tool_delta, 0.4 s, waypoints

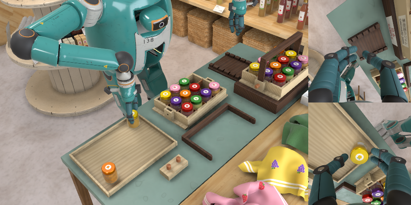R -152 841 928, 1 100 3, 1 -3 100, 54, tips 0 -37 145, 12 35 147, -12 35 147. L 298 750 1324, -1 100 1, 20 1 -98, 12, tips 0 15 146, 12 -14 147, -12 -14 146. Base. Camera 1711, -5 65 76, 100 8 0

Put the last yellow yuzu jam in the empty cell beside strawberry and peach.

R500500500500500500486t500508500i500491500m500492500 L500500500500500500501t500500500i500501500m500501500
